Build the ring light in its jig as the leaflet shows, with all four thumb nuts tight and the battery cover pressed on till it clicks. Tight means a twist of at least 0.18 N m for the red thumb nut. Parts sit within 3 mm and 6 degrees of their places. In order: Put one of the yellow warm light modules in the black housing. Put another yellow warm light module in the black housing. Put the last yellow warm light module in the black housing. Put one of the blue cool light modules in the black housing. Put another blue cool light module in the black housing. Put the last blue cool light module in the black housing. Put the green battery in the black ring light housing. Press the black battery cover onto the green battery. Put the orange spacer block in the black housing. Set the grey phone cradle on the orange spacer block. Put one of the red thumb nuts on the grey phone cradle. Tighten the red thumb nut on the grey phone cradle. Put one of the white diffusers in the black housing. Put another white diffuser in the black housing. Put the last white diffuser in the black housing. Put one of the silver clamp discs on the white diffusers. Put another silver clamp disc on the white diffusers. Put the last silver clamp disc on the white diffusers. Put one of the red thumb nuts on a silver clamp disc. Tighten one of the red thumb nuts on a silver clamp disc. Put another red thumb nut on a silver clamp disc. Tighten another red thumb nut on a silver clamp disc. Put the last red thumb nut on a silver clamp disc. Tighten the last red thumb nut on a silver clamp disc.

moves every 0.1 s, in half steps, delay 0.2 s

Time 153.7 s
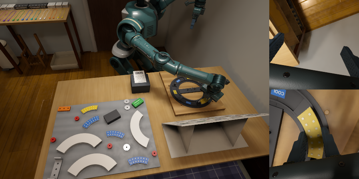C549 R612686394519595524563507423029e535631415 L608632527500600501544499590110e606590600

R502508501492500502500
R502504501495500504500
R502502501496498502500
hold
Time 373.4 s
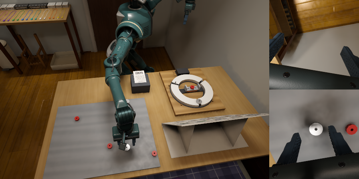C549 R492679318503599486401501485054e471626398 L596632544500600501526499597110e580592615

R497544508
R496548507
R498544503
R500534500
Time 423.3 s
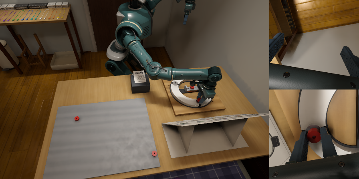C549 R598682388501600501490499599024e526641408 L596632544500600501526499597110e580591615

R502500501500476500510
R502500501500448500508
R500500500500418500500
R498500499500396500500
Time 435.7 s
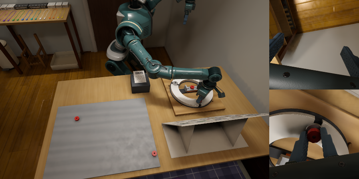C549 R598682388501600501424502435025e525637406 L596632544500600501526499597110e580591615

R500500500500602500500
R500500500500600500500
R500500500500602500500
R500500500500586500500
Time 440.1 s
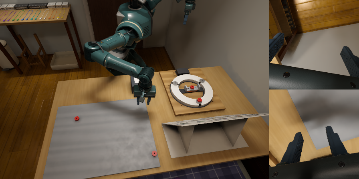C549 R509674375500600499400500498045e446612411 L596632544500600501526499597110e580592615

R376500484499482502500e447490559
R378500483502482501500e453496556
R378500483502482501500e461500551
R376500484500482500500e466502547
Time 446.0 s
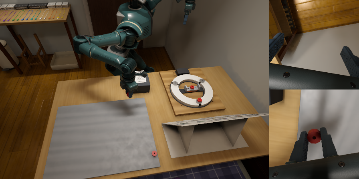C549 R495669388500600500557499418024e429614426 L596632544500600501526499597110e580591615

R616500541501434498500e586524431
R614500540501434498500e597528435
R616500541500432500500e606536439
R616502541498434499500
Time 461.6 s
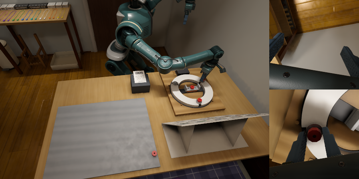C549 R615681433501600502441502419032e542640419 L596632544500600501526499597110e580591615

R500500500500386500500
R500500500500386500500
R500500500500388500500
R500500500500386500500
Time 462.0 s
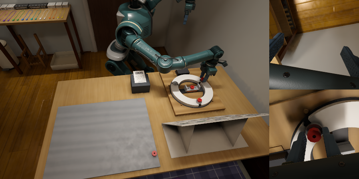C549 R615681433501600501524501403032e542638418 L596632544500600501526499597110e580591615

R500500500500388500500
R500500500502386501500
R500500500502386501500
R500500500500386500500
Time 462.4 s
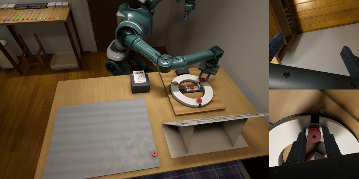C549 R615681433501600501589500455032e542636418 L596632544500600501526499597110e580591615

R500500500500386500500
R500500500500386500500
R501500498500386500500
R501498498500388500500
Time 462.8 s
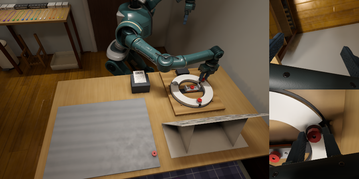C549 R615681433500600502592499540032e542635418 L596632544500600501526499597110e580591615

R500500500500390500500
R498500499500410500500
R498500499500436500500
R500500500500466500500
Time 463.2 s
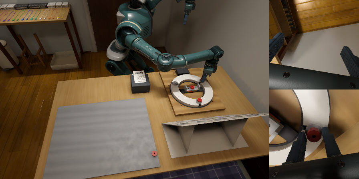C549 R615681433501600501532499595032e541634418 L596632544500600501526499597110e580591615

R502500501500488500500
hold
hold
hold
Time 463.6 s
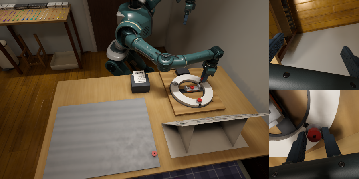C549 R615681433501600501510499599032e541634417 L596632544500600501526499597110e580591615

hold
hold
R500502500
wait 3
R500500500500500500468
hold
hold
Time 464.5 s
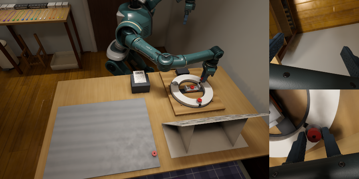C549 R615681433501600501511499599032e541634417 L596632544500600501526499597110e580591615

hold
R500500500500514500500
R500500500500536500500
R500500500500564500500e499512502
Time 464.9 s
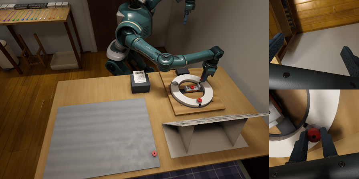C549 R615681433501600501511499599025e541634417 L596632544500600501526499597110e580591615

R500500500500592500500
R500500500500606500500
R500500500500612500500
R500500500500616500500
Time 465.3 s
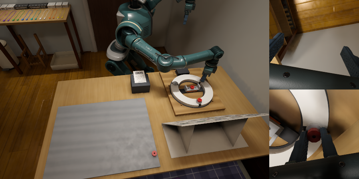C549 R615681433501600501555498583025e542635418 L596632544500600501526499597110e580592615

R500500500500616500500
R500500500500612500500
R500500500500614500500
R500500500500614500500
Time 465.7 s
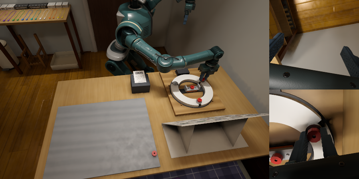C549 R615681433501600502599499512025e542636418 L596632544500600501526499597110e580591615

R500500500500612500500
R500500500500614500500
R502500501500614500500
R502500501500614500500
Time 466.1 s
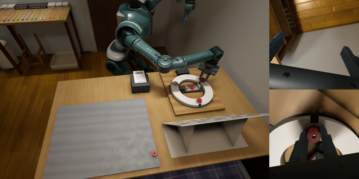C549 R615681433501600502574501433025e542638418 L596632544500600501526499597110e580591615

R502500501500614500500
R500500500500614500500
R500500500499614502500
R500500500499614502500
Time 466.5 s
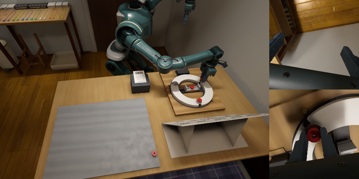C549 R615681433501600502495502400025e542639419 L596632544500600501526499597110e580591615

R502500501500614500500
R500500500500614500500
R500500500499614502500
R500500500499614502500
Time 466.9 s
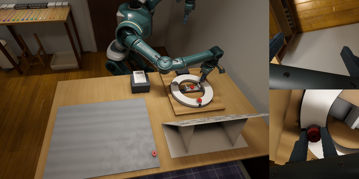C549 R615681433501600502421502439025e542641419 L596632544500600501526499597110e580591615

R500500500499614502500
R500500500499614502500e504516509
R500500500499614502500
R500500500499600502500
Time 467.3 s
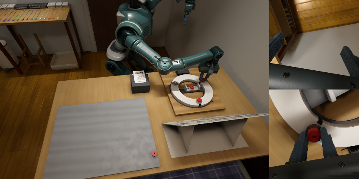C549 R615681433501600502402501521025e542642420 L596632544500600501526499597110e580591615

R500500500500578500500
R500500500500550500500
R500500500500522500500
hold
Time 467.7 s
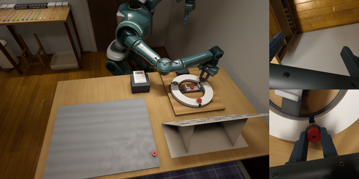C549 R615682433501600501442499582025e543645421 L596632544500600501526499597110e580591615

hold
R500500500500474500510
R500500500500446500507
R500500500500420500500
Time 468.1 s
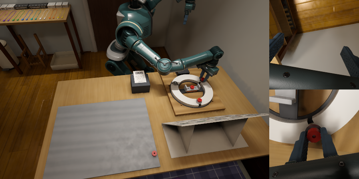C549 R615682433501600501451499587025e543645422 L596632544500600501526499597110e580591615

R500498500500398500500
R500498500500388500500
R500500500500386500500
R500500500500386500500
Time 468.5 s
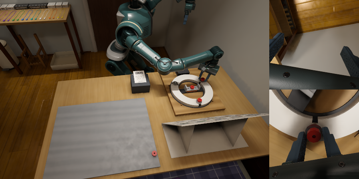C549 R615681433501600502411500546032e543644421 L596632544500600501526499597110e580591615

R500500500500388500500
R500500500500386500500
R501500498500386500500
R498500499500386500500
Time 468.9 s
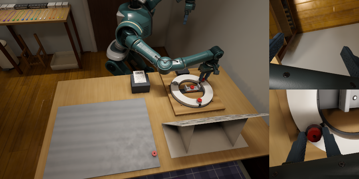C549 R615681433501600501408501462032e542641420 L596632544500600501526499597110e580591615

R498500499500386500500
R500500500500386500500
R502500501502386501500
R500500500500388500500
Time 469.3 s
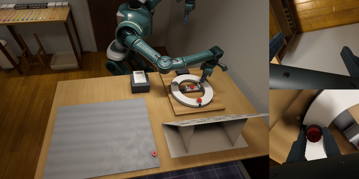C549 R615681433501600501470501405032e542639419 L596632544500600501526499597110e580591615

R500500500500388500500
R500500500500388500500
R500500500500386500500
R500500500502386501500
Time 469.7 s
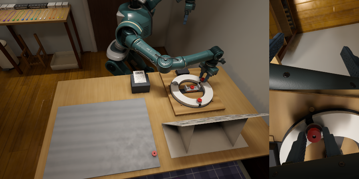C549 R615681433500600501554501416032e542637418 L596632544500600501526499597110e580591615

R500500500502388501500
R500500500500386500500
R500500500500386500500
R500500500500388500500
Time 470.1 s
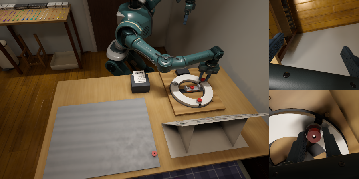C549 R615681433500600502599500486032e542636418 L596632544500600501526499597110e580591615

R500500500500388500500
R500500500500386500500
R500500500502390501500
R498500499502408501500
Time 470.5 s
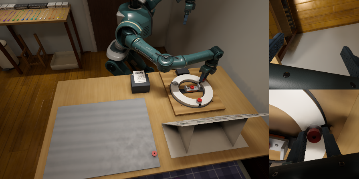C549 R615682433501600501574499567032e541635418 L596632544500600501526499597110e580591615

R500500500500438500500
R500500500500468500500
R500500500500488500500
hold
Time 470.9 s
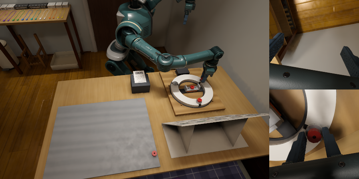C549 R615682433500600502516498599032e541634417 L596632544500600501526499597110e580591615

hold
R500500500500502500468
hold
R500500500500500500500
hold
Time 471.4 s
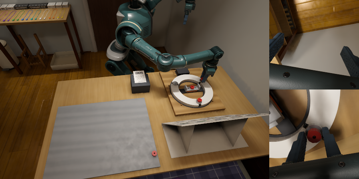C549 R615682433500600502511498599032e541634417 L596632544500600501526499597110e580591615

hold
hold
hold
hold
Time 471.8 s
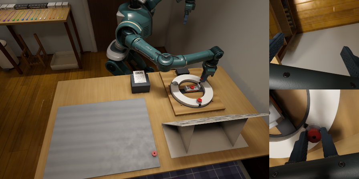C549 R615682433500600502511498599025e541634417 L596632544500600501526499597110e580591615

R500500500500504500500
R500500500500524500500
R500500500500550500500
R500500500500580500500
R500500500500602500500
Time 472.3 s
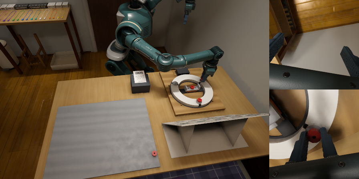C549 R615682433500600502519498598024e541634417 L596632544500600501526499597110e580591615

R500500500500610500500
R500500500500614500500e501514503
R500500500499614502500
R500500500499616502500
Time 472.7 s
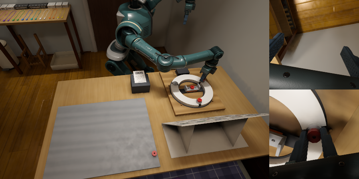C549 R615682433501600502578498562024e541635417 L596632544500600501526499597110e580591615

R500500500499614502500
R500500500499614502500
R500500500499612502500
R500500500499614502500
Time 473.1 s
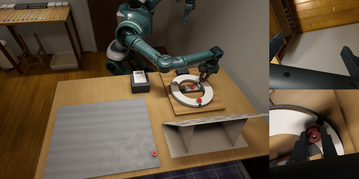C549 R615682433501600502598500479024e542637418 L596632544500600501526499597110e580591615

R500500500500616500500
R500500500500614500500
R500500500500614500500
R500500500500614500500
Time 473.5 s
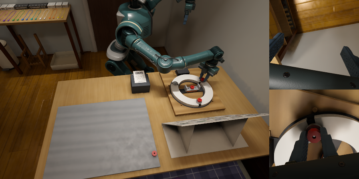C549 R615682433501600502548501412024e542638419 L596632544500600501526499597110e580591615

R500500500500612500500
R500500500500614500500
R500500500500616500500
R499500502500614500500
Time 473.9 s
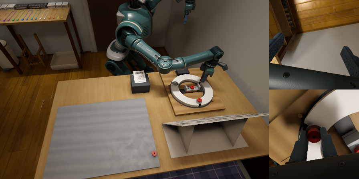C549 R615682433501600502464502407024e542640419 L596632544500600501526499597110e580591615

R499500502499614502500
R499500502499612502500
R499500502499614502500
R501500503499614502500
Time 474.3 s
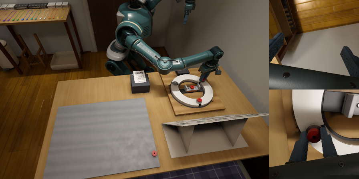C549 R615682432501600502405501468024e542641419 L596632544500600501526499597110e580591615

R501500503500614500500
R501500503500608500500
R501500503500588500500
R502498501500564500500
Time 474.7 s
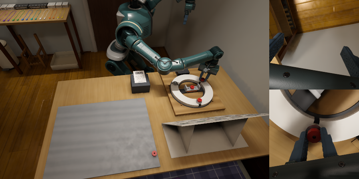C549 R615682432501600501415500552024e542643420 L596632544500600501526499597110e580591615

R502498501500534500500
R502498501500510500500
hold
hold
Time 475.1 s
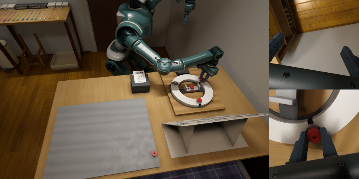C549 R615682432501600501450499587024e543645421 L596632544500600501526499597110e580591615

R502498501500476500510
R502498501500448500508
R500500500500420500500
R498500499500402500500
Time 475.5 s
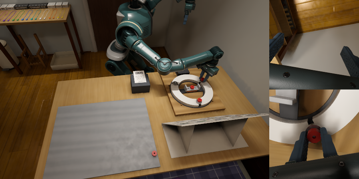C549 R615682433501600502445499584027e543644421 L596632544500600501526499597110e580591615

R500500500500392500500
R500500500500390500500e501496498
R501500498500392500500
R500500500500390500500
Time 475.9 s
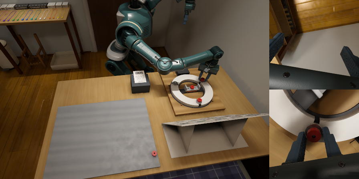C549 R615682433501600501404500528032e542642420 L596632544500600501526499597110e580591615

R500500500500390500500
R500500500500390500500
R500500500500392500500
R500500500500390500500
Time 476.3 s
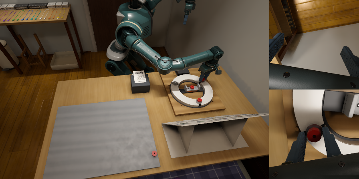C549 R615682433501600501415501447032e542641419 L596632544500600501526499597110e580592615

R499500497500392500500
R500500500502390501500
R500500500502390501500
R500500500500392500500
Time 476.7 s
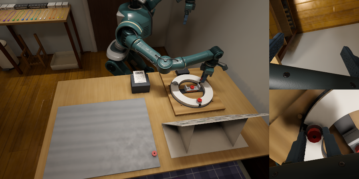C549 R615682433501600501481501402032e542639419 L596632544500600501526499597110e580591615

R500500500500390500500
R500500500500390500500
R500500500500390500500
R500500500500392500500
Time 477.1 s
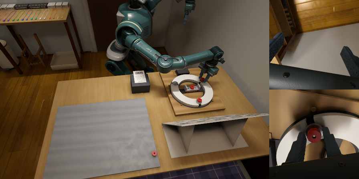C549 R615682433500600501561501420032e542637418 L596632544500600501526499597110e580591615

R500500500502392501500
R500500500502390501500
R500500500500390500500
R500500500500396500500
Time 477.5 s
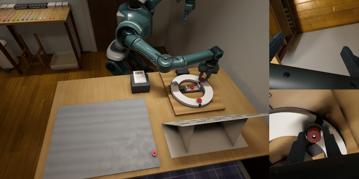C549 R615682433500600501600500491032e542636418 L596632544500600501526499597110e580591615

R500500500500414500500
R500498500500438500500
R500500500500468500500
R500500500500490500500
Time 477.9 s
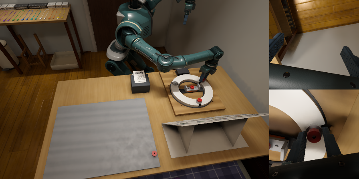C549 R615682433501600501578499563032e541635418 L596632544500600501526499597110e580591615

hold
hold
R500500500500500500468
hold
